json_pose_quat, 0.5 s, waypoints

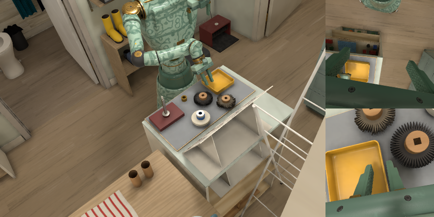R 563 -89 970, 52 5 -85, 8 -100 -1, 26. L 309 49 1188, 0 0 -100, 0 100 0, 110. Base. Camera 1481 -746 2113, -61 24 -76, 52 84 -15
{"right": {"position": [0.563, -0.089, 0.970], "rotation": [0.013, -0.962, -0.038, -0.270], "gripper": 0.026}, "left": {"position": [0.309, 0.049, 1.188], "rotation": [0.000, 0.001, -1.000, 0.000], "gripper": 0.110}, "base": [0.000, 0.000, 0.000]}

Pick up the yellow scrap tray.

{"right": {"position": [0.558, -0.088, 0.961], "rotation": [0.013, -0.963, -0.038, -0.265]}, "left": {"position": [0.310, 0.049, 1.187]}}
